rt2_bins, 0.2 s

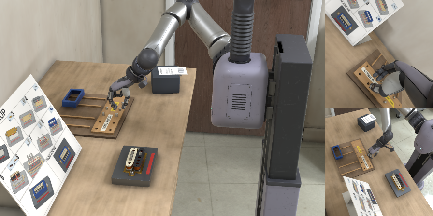R 445 -91 950, 1 0 -100, 100 -2 1, 15, tips 12 26 104, 20 53 106, 5 53 105, -9 34 55. Base. Camera 120 1548 1809, 9 -88 -46, -99 -11 1

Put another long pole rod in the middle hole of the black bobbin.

0 137 99 120 128 128 128 208 128 128 128 128 128 128 128 128 128 128 128 128 128 128 128
